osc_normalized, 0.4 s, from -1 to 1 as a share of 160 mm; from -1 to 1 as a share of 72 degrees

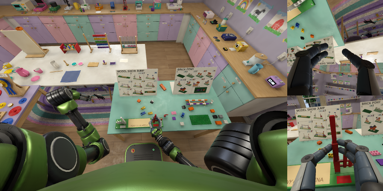R 356 -109 906, 99 -2 -14, -2 -100 1, 9, tips 0 -14 144, 12 13 146, -12 13 146. L 479 391 1104, 41 -25 -88, 47 88 -4, 35, tips 0 27 146, 12 -26 147, -12 -26 147. Base. Head -2 58. Camera 100 -3 1694, 53 -2 -85, -4 -100 0

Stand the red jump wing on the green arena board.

[0.000, 0.001, -0.029, 0.000, 0.000, 0.000, 1.00, 0.000, 0.000, 0.000, 0.000, 0.000, 0.000, 0.000, 0.000, 0.000, 0.000, 0.000, 0.000, 0.000, 0.000, 0.000, 0.43, 0.000, 0.000, 0.000, 0.000, 0.000, 0.000, 0.000, 0.000, 0.000, 0.000, 0.000, 0.000, 0.000, 0.000]
